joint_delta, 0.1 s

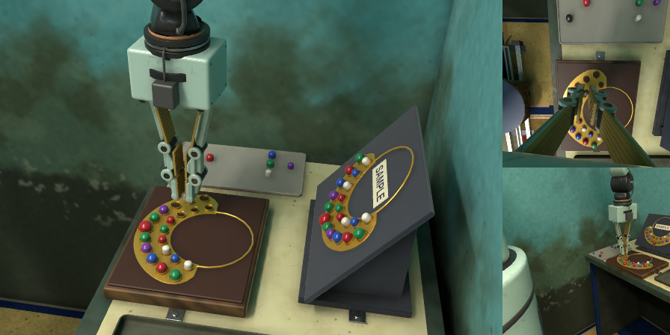R joints -23 55 106 2 18 -62, 726 297 79, 1 2 -100, 99 -13 1, 10. Torso joints 228. Camera 933 -467 639, -11 83 -55, 99 15 3

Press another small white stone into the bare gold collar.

R505503505479499515490
